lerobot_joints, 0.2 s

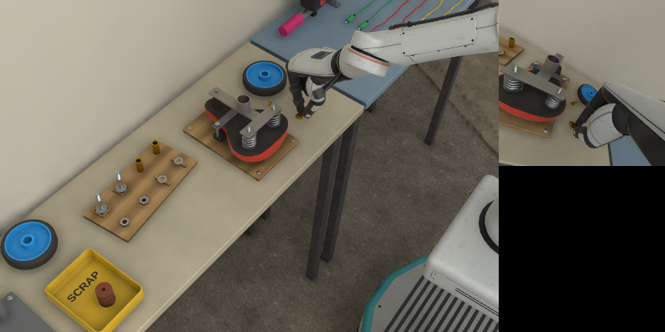R joints -9 -1 125 -45 27 48, 593 52 49, 4 0 -100, 97 -24 4, 0, tips 21 53 177, 24 73 178, 9 62 96, -14 57 86, -30 57 77. Torso joints 399. Base. Camera 54 965 1146, 38 -50 -78, -79 -61 0
{"j1.pos": -9.4, "j2.pos": -1.0, "j3.pos": 125.3, "j4.pos": -45.1, "j5.pos": 27.3, "j6.pos": 47.5, "grip.pos": 0, "thumb_x.pos": 21.3, "thumb_y.pos": 52.9, "thumb_z.pos": 176.6, "index_x.pos": 23.5, "index_y.pos": 73.2, "index_z.pos": 178.4, "middle_x.pos": 9.1, "middle_y.pos": 61.8, "middle_z.pos": 95.9, "ring_x.pos": -13.8, "ring_y.pos": 57.4, "ring_z.pos": 85.6, "little_x.pos": -30.0, "little_y.pos": 57.4, "little_z.pos": 77.1, "t1.pos": 399.4, "forward.pos": 0.0, "left.pos": 0.0, "turn_left.pos": 0.0}

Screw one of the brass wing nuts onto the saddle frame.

{"j1.pos": -9.0, "j2.pos": -3.9, "j3.pos": 122.3, "j4.pos": -37.6, "j5.pos": 31.8, "j6.pos": 35.6, "grip.pos": 0, "thumb_x.pos": 22.3, "thumb_y.pos": 59.6, "thumb_z.pos": 174.8, "index_x.pos": 24.6, "index_y.pos": 66.3, "index_z.pos": 176.3, "middle_x.pos": 9.1, "middle_y.pos": 62.2, "middle_z.pos": 93.1, "ring_x.pos": -13.9, "ring_y.pos": 58.3, "ring_z.pos": 83.2, "little_x.pos": -29.7, "little_y.pos": 58.0, "little_z.pos": 74.9, "t1.pos": 399.5, "forward.pos": 0.0, "left.pos": 0.0, "turn_left.pos": 0.0}
